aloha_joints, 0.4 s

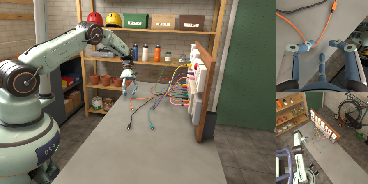R joints -66 57 61 156 -82 58, 282 491 42, 13 -44 -89, -95 -30 0, 44, tips 0 -30 147, 26 15 147, -26 15 147. Torso joints 291. Base. Camera 563 -560 477, -19 91 -36, 98 21 3
[-1.155, 1.002, 1.064, 2.729, -1.429, 1.011, 0.31, 0.000, -0.030, 0.147, 0.026, 0.015, 0.147, -0.026, 0.015, 0.147, 0.291, 0.000, 0.000, 0.000]

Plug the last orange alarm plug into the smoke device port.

[-1.149, 1.013, 1.045, 2.713, -1.478, 0.948, 0.25, 0.000, -0.025, 0.147, 0.022, 0.013, 0.147, -0.022, 0.012, 0.147, 0.291, 0.000, 0.000, 0.000]
